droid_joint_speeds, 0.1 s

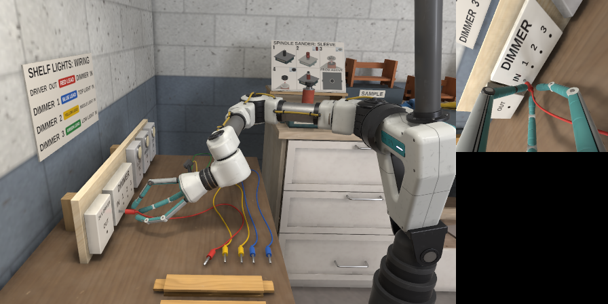R joints 100 33 -93 110 -156 76 87, 765 -46 52, 88 1 -47, -47 0 -88, 22, tips 0 -18 199, 15 9 199, -15 9 199. Torso joints 185. Base. Camera 542 757 529, -2 -94 -35, -100 1 3

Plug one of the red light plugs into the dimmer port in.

[0.00, 0.00, 0.00, 0.00, 0.00, 0.00, 0.00, 0.92, 0.000, 0.000, 0.000, 0.000, 0.000, 0.000, 0.000, 0.000, 0.000, 0.000, 0.000, 0.000, 0.00]
